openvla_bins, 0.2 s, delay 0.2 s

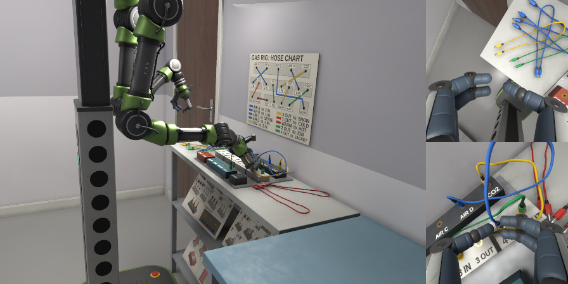R 183 97 1396, 65 70 30, -9 46 -88, 9, tips 0 -13 128, 12 13 130, -12 12 130. L -167 -162 1757, -8 83 56, 78 40 -48, 17, tips 0 17 129, 12 -16 131, -12 -16 131. Base. Camera 1334, 3 -97 -24

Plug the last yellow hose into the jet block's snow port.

115 105 120 128 128 128 34 128 128 128 128 128 128 128 128 128 128 128 128 128 128 128 34 128 128 128 128 128 128 128 128 128 128 128 128
